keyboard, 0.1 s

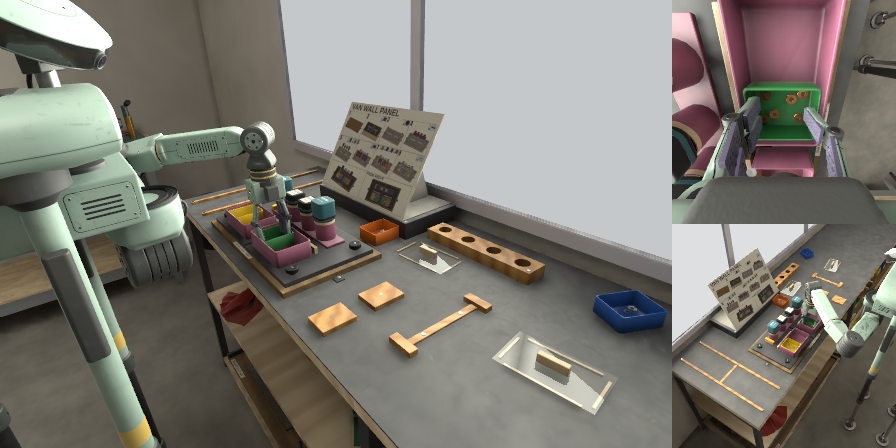R -199 443 944, 0 100 0, -84 0 -54, 59. Base. Camera 514, -3 42 91, 100 7 0

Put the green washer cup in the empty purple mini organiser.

> x10
